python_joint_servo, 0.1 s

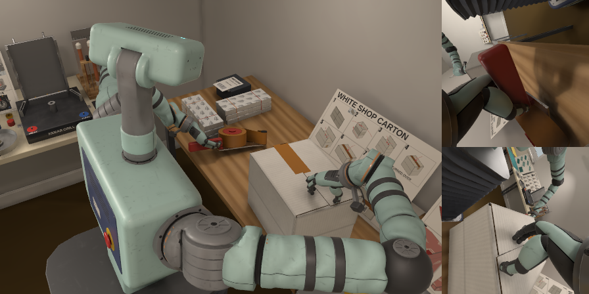R joints 84 61 -78 99 -71 63 83, 465 -94 226, 22 14 -97, -46 89 3, 51, tips 11 8 104, 17 70 105, 3 72 105. L joints 42 88 -91 89 22 49 -50, 428 422 59, 84 -10 -53, 12 99 0, 15, tips 19 -25 104, 17 -53 105, 3 -50 104. Torso joints 276. Base. Camera -132 -599 997, 38 67 -64, 87 -49 0
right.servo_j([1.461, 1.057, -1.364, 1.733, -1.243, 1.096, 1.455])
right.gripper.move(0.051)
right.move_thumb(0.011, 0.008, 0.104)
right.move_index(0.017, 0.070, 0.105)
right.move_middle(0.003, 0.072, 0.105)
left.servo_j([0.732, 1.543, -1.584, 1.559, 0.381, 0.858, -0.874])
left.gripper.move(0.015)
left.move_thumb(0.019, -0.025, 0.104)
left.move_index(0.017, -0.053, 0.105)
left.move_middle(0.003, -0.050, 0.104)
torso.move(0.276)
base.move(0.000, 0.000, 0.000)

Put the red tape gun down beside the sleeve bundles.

right.servo_j([1.452, 1.048, -1.368, 1.722, -1.245, 1.092, 1.446])
right.move_thumb(0.013, 0.008, 0.104)
right.move_index(0.017, 0.071, 0.105)
left.servo_j([0.712, 1.483, -1.595, 1.495, 0.400, 0.881, -0.927])
left.gripper.move(0.000)
left.move_thumb(0.014, -0.058, 0.088)
left.move_index(0.017, -0.034, 0.097)
left.move_middle(0.004, -0.041, 0.099)
torso.move(0.277)
